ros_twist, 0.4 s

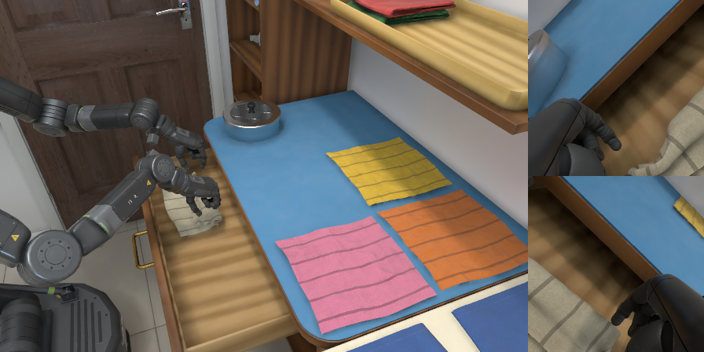R 596 -74 703, 5 1 -100, 98 17 5, 18, tips 15 23 124, 15 70 125, 6 44 74, -9 40 66, -22 39 60. L 607 130 708, 5 -1 -100, -98 18 -5, 17, tips 15 -25 124, 15 -69 126, 6 -43 75, -10 -40 66, -21 -39 59. Base. Camera 476 -942 1470, 25 75 -61, 94 -34 -3

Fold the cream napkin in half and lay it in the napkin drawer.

right_twist: {linear: {x: 0.001, y: 0.003, z: -0.010}, angular: {x: 0.00, y: 0.03, z: 0.00}}
right_gripper: {position: 0.018}
right_thumb: {thumb_x: 0.000, thumb_y: 0.000, thumb_z: 0.000}
right_index: {index_x: 0.000, index_y: 0.000, index_z: 0.000}
right_middle: {middle_x: 0.000, middle_y: 0.000, middle_z: 0.000}
right_ring: {ring_x: 0.000, ring_y: 0.000, ring_z: 0.000}
right_little: {little_x: 0.000, little_y: 0.000, little_z: 0.000}
left_twist: {linear: {x: -0.007, y: -0.008, z: -0.009}, angular: {x: 0.00, y: 0.00, z: -0.09}}
left_gripper: {position: 0.006}
left_thumb: {thumb_x: 0.002, thumb_y: -0.013, thumb_z: -0.002}
left_index: {index_x: 0.002, index_y: 0.014, index_z: -0.003}
left_middle: {middle_x: 0.000, middle_y: 0.000, middle_z: -0.002}
left_ring: {ring_x: 0.000, ring_y: 0.000, ring_z: 0.000}
left_little: {little_x: 0.000, little_y: 0.000, little_z: 0.000}
cmd_vel: {linear: {x: 0.000, y: 0.000}, angular: {z: 0.000}}
